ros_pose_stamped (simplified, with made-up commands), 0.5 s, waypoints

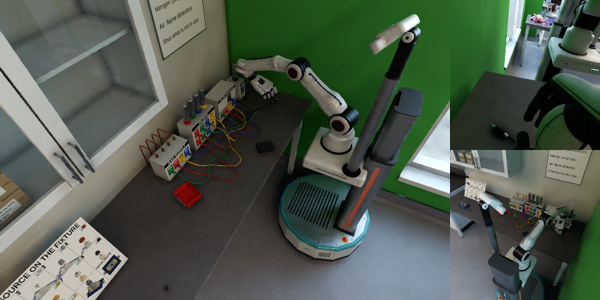R 585 -253 923, -8 -38 -92, -98 22 0, 9, tips 24 45 155, 25 89 157, 9 62 105, -14 58 94, -30 55 85. Base. Camera -7 1182 2049, 39 -55 -73, -86 -51 -7
pose: {position: {x: 0.5851, y: -0.2527, z: 0.9233}, orientation: {x: 0.613, y: -0.765, z: 0.125, w: 0.154}}
gripper: {position: 0.0092}
thumb: {thumb_x: 0.0243, thumb_y: 0.0447, thumb_z: 0.1548}
index: {index_x: 0.0249, index_y: 0.0889, index_z: 0.1566}
middle: {middle_x: 0.0089, middle_y: 0.0615, middle_z: 0.1053}
ring: {ring_x: -0.0141, ring_y: 0.0575, ring_z: 0.0939}
little: {little_x: -0.0300, little_y: 0.0553, little_z: 0.0850}
base: {forward: 0.0000, left: 0.0000, turn_left: 0.000}

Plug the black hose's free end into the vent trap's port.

pose: {position: {x: 0.5767, y: -0.2819, z: 0.8739}, orientation: {x: 0.569, y: -0.798, z: 0.116, w: 0.163}}
gripper: {position: 0.0090}
thumb: {thumb_x: 0.0243, thumb_y: 0.0448, thumb_z: 0.1548}
index: {index_x: 0.0248, index_y: 0.0883, index_z: 0.1565}
middle: {middle_x: 0.0088, middle_y: 0.0618, middle_z: 0.1057}
ring: {ring_x: -0.0142, ring_y: 0.0575, ring_z: 0.0940}
little: {little_x: -0.0296, little_y: 0.0554, little_z: 0.0851}
